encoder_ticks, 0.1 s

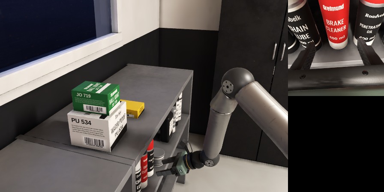R joints 35 55 -4 116 -42 -57 -170, 571 -264 132, 88 1 -47, 1 -100 0, 77. Torso joints 498. Camera 317 641 877, 32 -86 -39, -94 -35 0
2448,2671,2006,3369,1566,1401,111,77,498

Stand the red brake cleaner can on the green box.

2385,2705,1959,3315,1588,1398,160,77,497
